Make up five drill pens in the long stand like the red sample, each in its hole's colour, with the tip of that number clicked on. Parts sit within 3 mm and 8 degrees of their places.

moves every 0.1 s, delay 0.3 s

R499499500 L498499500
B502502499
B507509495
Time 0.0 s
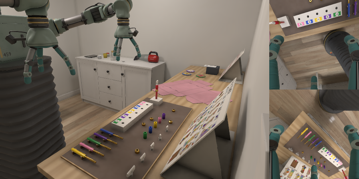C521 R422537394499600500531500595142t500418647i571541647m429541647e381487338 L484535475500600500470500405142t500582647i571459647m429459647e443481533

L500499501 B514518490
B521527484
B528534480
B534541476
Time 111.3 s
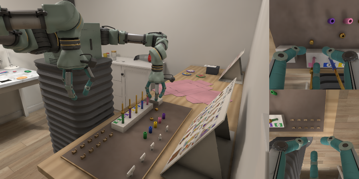C521 R448553385500600500411500455036t500474646i522513646m477513646e384497359 L528594469500600500495500400044t500530646i525485647m470493646e537523538

Lm501488501
Lm499488502
Lm498489501
L495502502m496493501
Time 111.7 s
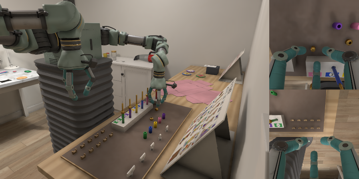C521 R449553385500600500411500455036t500474646i522513646m477513646e384497359 L531601469499600501496501400040t500530646i525485647m477491646e537527538

Lm497495500
hold
Lm498500500
Lt500496500i496502500m500508500
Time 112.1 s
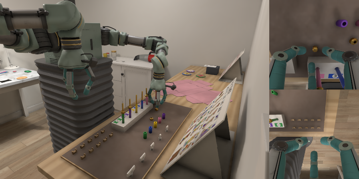C521 R449552386500600500411500455036t500474646i522513646m477513646e384497359 L530603471499600500495500400045t500530646i525485647m477478647e537528539

L498498500500504499500t500495500i496503500m501510500
L498497500499508499500i496503500m501510500
L498497499499511499500t500495500i496503500m502508500
L499497499499512499500t500499500i499500500m501504500
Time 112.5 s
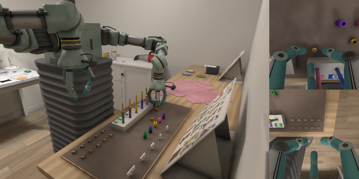C521 R449553386500600500411500455036t500474646i522513646m477513646e384497359 L530603471500600500493500400040t500527646i523486647m477481647e537528539

L500498499500516499500t500497499i495502498m504504498
L501498499500520500500t500493497i491505496m509505496
L501499499500523500500t500491497i489507495m511506495
L501499499500524500500t500501501i501500501m500500501
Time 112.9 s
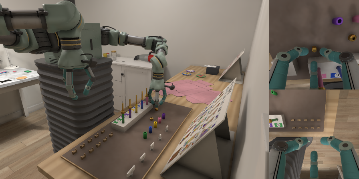C521 R449553386500600500411500455036t500474646i522513646m477513646e384497359 L530603470500600499481499402032t500523646i520488647m479488647e537527539

L501500499500524500500t500500501i500500501m501501501
L501500499499524500500t500505502i507496503m494497503
L500500499499524500500t500503501i504497502m496498502
L500500500499524500500
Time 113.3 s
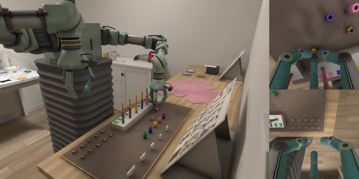C521 R449553386500600500411500455036t500474646i522513646m477513646e384497359 L530603470500600499455500411018t500518645i514492644m486492644e537525538

L501500500500524500500
L501500500500524500500
L500501500500524500500i501500500
L500501500500524500500
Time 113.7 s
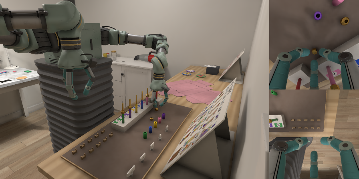C521 R449553386500600500411500455036t500474646i522513646m477513646e384497359 L531603469500600499432499427027t500522646i518489646m481489647e537523537

L500501500500524500500
L500502501500523500500
L500508501499516500500
L500515501
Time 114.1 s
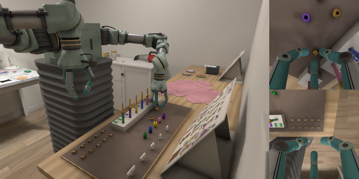C521 R449553386500600500411500455036t500474646i522513646m477513646e384497359 L531604469499600499413499450028t500522646i519489646m481489647e537522536

L499518501
L499516501
L499511501
L499506501
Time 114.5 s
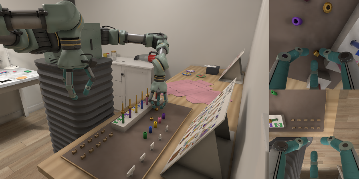C521 R449553386500600500411500455036t500474646i522513646m477513646e384497359 L531607469499600498406499466028t500522646i519489646m481489647e537524535

hold
hold
Lt500497501
Lm503501500
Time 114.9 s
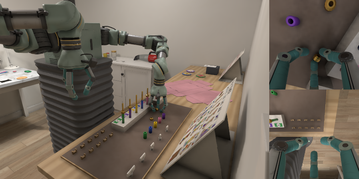C521 R449553386500600500411500455036t500474646i522513646m477513646e384497359 L531611469499600498406499466028t500522646i519489646m481489647e537526535

Lt500497501
Lt500496500
Lt500495499m502501500
Lt500495499
Lt500495499
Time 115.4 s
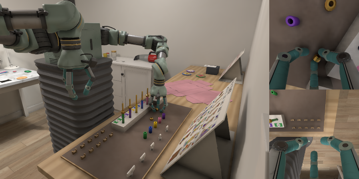C521 R449553386500600500411500455036t500474646i522513646m477513646e384497359 L531611469499600498406499466025t500519647i519489646m482489647e537525535

hold
Lt500499500
hold
Lt500501500
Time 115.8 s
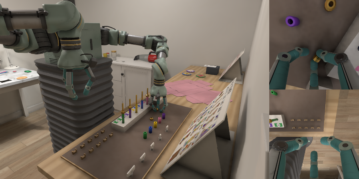C521 R449553386500600500411500455036t500474646i522513646m477513646e384497359 L531611469499600498406499466021t500513646i519489646m483490647e537526535

hold
hold
hold
L504499498
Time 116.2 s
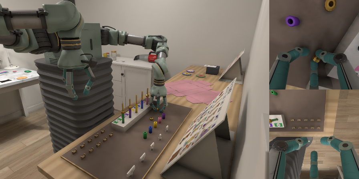C521 R449553386500600500411500455036t500474646i522513646m477513646e384497359 L531611469499600498406499466020t500513646i519489646m483490647e537526535

L509499494
L513499491
L514499492m501500500
L510499495
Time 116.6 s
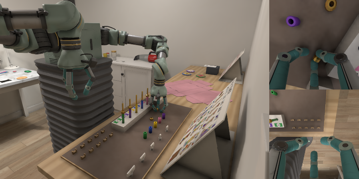C521 R449553386500600500411500455036t500474646i522513646m477513646e384497359 L532611468499600498406499466020t500514646i519489646m483491647e537526534

hold
Lm501501500
hold
L499499501m502501500
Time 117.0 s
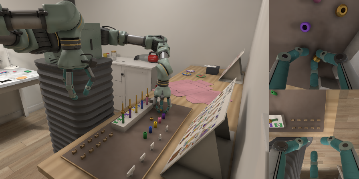C521 R449553386500600500411500455036t500474646i522513646m477513646e384497359 L536611465499600498406498466020t500514646i519489646m484491647e537526532

Lt500508500i499500500m498498500
Lt500509500i501499500m495497500
Lt500508500m495496499
Lm497498500
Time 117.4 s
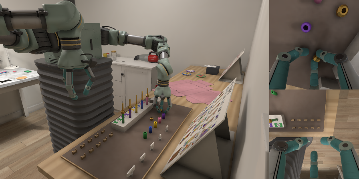C521 R449553386500600500411500455036t500474646i522513646m477513646e384497359 L536611465499600498406499466021t500515646i519489646m484491647e537525532

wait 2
L500497501
L500491501
L499484501500499500500
L498482501500494499500
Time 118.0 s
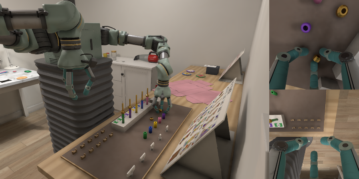C521 R449553386500600500411500455036t500474646i522513646m477513646e384497359 L536611465499600498406499466030t500523646i520488646m480488646e537526532

L497484501500487500500
L495489501500481500500
L495492500500478500500
L495493500500477500500
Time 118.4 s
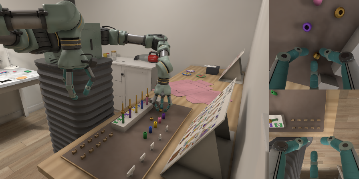C521 R449553386500600500411500455036t500474646i522513646m477513646e384497359 L536607465500600498407499462030t500523646i520488646m480488647e537523533

L495494500500477500500
L495493501500478500500
L495494501500480500500
L496495501500486500500
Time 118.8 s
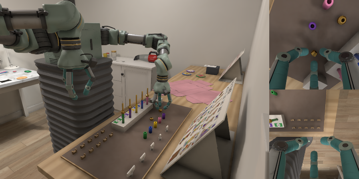C521 R449553386500600500411500455036t500474646i522513646m477513646e384497359 L534604465500600498420499440030t500523646i520488646m480488647e537523533

hold
hold
hold
L500499502501497500500i499500500m501501500
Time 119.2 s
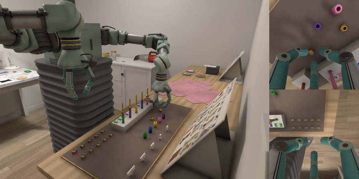C521 R449553386500600500411500455036t500474646i522513646m477513646e384497359 L533603465500600498435499424030t500523646i520488646m480488647e537523533

L500499502501494500500t500496499i495503498m505503498
L500499502t500499500i500501500m500501500
L500501501t500497499i496502499m504502499
L500510501t500501501i501499501m499499501
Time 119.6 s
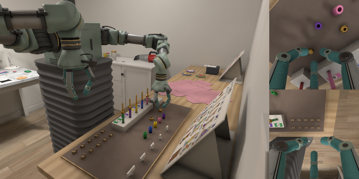C521 R449553386500600500411500455036t500474646i522513646m477513646e384497359 L533603465500600499437499422030t500523646i520488646m480488647e537523533

L499519501i501499501
L499522502
L499519501
L499512501500500500500m499500500
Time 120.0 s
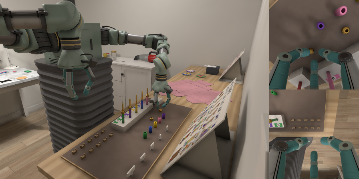C521 R449553386500600500411500455036t500474646i522513646m477513646e384497359 L533605465500600500440500420025t500521646i517490646m483490646e537525533

L500506501
hold
hold
hold
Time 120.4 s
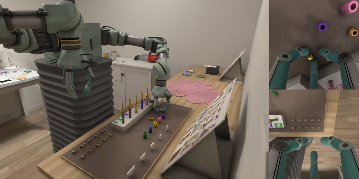C521 R449553386500600500411500455036t500474646i522513646m477513646e384497359 L533611465500600500440500420027t500522647i519489647m481489647e536529532

Li498502500m503501500
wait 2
Li497501500m502502500
Li497501500m502502500
Li497501500m503502500
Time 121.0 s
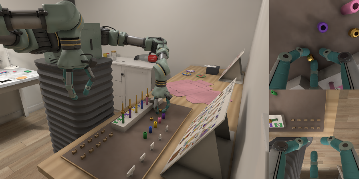C521 R449553386500600500411500455036t500474646i522513646m477513646e384497359 L533611465500600500440500420025t500522647i517490647m483490647e536529532

Li497501500
Li497501500m503501500
Li496501500m504500500
hold
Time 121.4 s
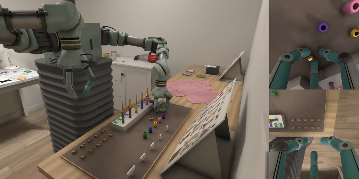C521 R449553386500600500411500455036t500474646i522513646m477513646e384497359 L533611465500600500440500420022t500522647i516491647m484492647e536529532

Li494501499m505500499
Li493501498m507500498
hold
Li495500498
L498499501
L499496501499500502500
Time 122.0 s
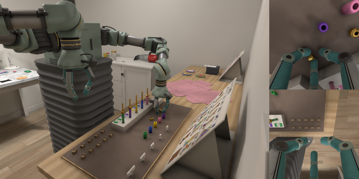C521 R449553386500600500411500455036t500474646i522513646m477513646e384497359 L533611465500600500440500420021t500522647i515492648m485491648e536528532

L499493502496503506500
L501490502492505510500
L501492503489508514500
L502494503487509515500
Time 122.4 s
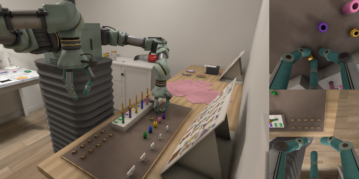C521 R449553386500600500411500455036t500474646i522513646m477513646e384497359 L533611465499600499440499420022t500522647i516491648m486491648e536528533

L502496503486509516500
L502497503486509516500
L503497503486508516500
L502498503487509516500
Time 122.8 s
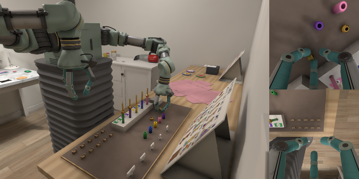C521 R449553386500600500411500455036t500474646i522513646m477513646e384497359 L533608465483598488434479427022t500522647i516491648m486491648e536531541

L502498504487509516500
L502499503487509516500
L502499504486509516500
L502499503486509516500
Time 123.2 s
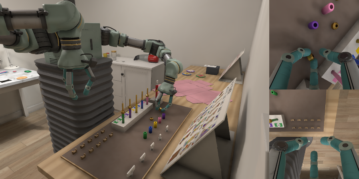C521 R449553386500600500411500455036t500474646i522513646m477513646e384497359 L534608466463589475434456440022t500522647i516491648m486491648e535536546

L502499503486509516500
L502500503487509516500
L502501503487509515500
L501502502488508514500
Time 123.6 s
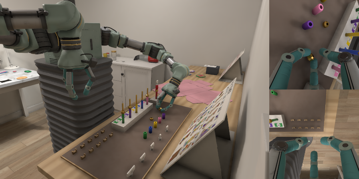C521 R449553386500600500411500455036t500474646i522513646m477513646e384497359 L534607467444576467439435455022t500522647i516491648m486491648e534541544

L500504501491506510500
L499506501
L498506501
L498504501
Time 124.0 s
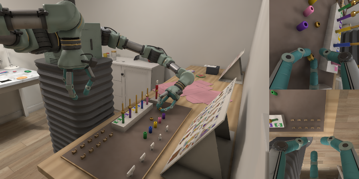C521 R449553386500600500411500455036t500474646i522513646m477513646e384497359 L535608467428559463449419472022t500522647i516491648m486491648e532546535

hold
L499500501
hold
hold
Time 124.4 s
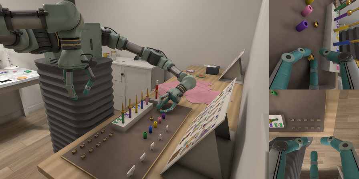C521 R449553386500600500411500455036t500474646i522513646m477513646e384497359 L535610467426555463450417475022t500522647i516491648m486491648e531548533

hold
hold
hold
L497499501
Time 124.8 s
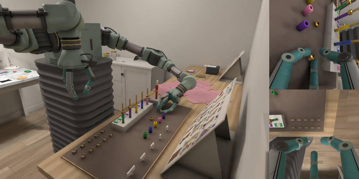C521 R449553386500600500411500455036t500474646i522513646m477513646e384497359 L535610467426556463450417475021t500522647i515492648m486491648e531548533

hold
hold
hold
Li496500499m504500499
Li499500500m501500500
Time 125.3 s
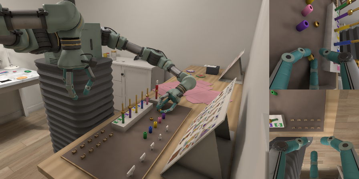C521 R449553386500600500411500455036t500474646i522513646m477513646e384497359 L534610467426556463450417475021t500522647i516492648m486491648e531548533

Lt500501500i501500500m499500500
Lt500503500i502499500m498499500
Lt500504500i503497500m497498500
Lt500505500i504497500m496497500
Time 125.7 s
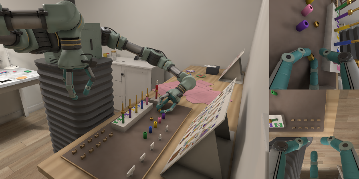C521 R449553386500600500411500455036t500474646i522513646m477513646e384497359 L534610467426556463450417475022t500522647i516492648m485492648e531548533

Lt500509500i510493499m489493499
L499498501t500505500i511492499m488492499
Lt500502500i510492499m488492499
Li508493499m490493499
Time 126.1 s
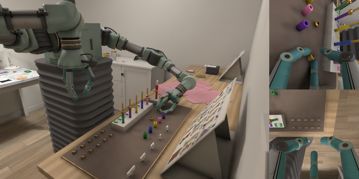C521 R449553386500600500411500455036t500474646i522513646m477513646e384497359 L534610467426556463450417475029t500527647i519491648m483491647e531548533

Li506494500m492494500
hold
L500500502m496495502
L505496505i503495502
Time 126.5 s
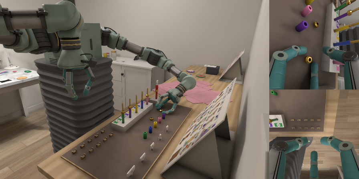C521 R449553386500600500411500455036t500474646i522513646m477513646e384497359 L534610467426555463450417475044t500530647i526486645m474486645e531548533

L510492508501499499500m497495503
L513488509503496498500i501495502m498495502
L510486507506492497500i499498501m501498501
L504486505510487495500i497503500m504503500
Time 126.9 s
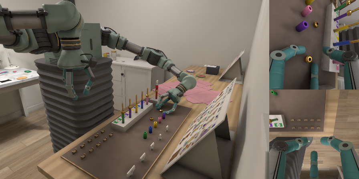C521 R449553386500600500411500455036t500474646i522513646m477513646e384497359 L536609468426556463450417475050t500530647i529483646m470483646e531547533

L500487503512484494500i496504500m504504500
L498487502513483493500m504504499
L497488500513483493500
L497489500513483494500
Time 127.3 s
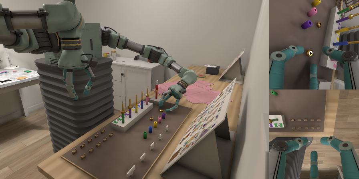C521 R449553386500600500411500455036t500474646i522513646m477513646e384497359 L539605469434563460450423460047t500530647i527483647m472483647e533543542

L496489500513483494500
L496489500513483494500
L496489499513483493500
L496490499513482493500
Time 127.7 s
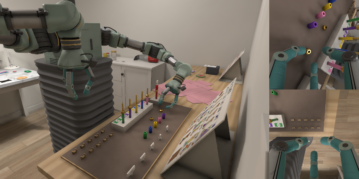C521 R449553386500600500411500455036t500474646i522513646m477513646e384497359 L539602469447574459455435439044t500530647i526484647m474485646e534538551

L495489498513482493500
L494490499513482494500
L493491498513483494500
L493494497513483494500
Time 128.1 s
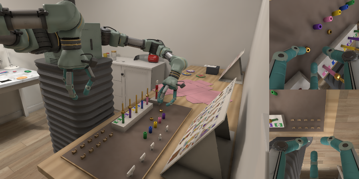C521 R449553386500600500411500455036t500474646i522513646m477513646e384497359 L538599469462584462464449422044t500530647i525485647m474485646e534533555

L492497497514483493500
L492501497514482493500
L493503497514482493500
L494505498513483494500
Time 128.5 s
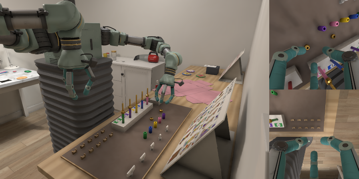C521 R449553386500600500411500455036t500474646i522513646m477513646e384497359 L536597468476592470479465409044t500530647i525485647m474485646e536528553

L496506499513483494500
L497507499513483494500
L498507499513483493500
L498507499513483493500
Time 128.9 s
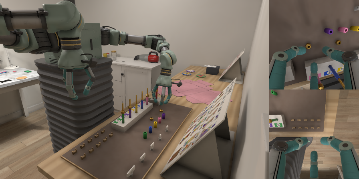C521 R449553386500600500411500455036t500474646i522513646m477513646e384497359 L535599467488598482496481402044t500530647i525485647m474485646e537525547

L498506499512485494500
L498504500509489496500
hold
hold
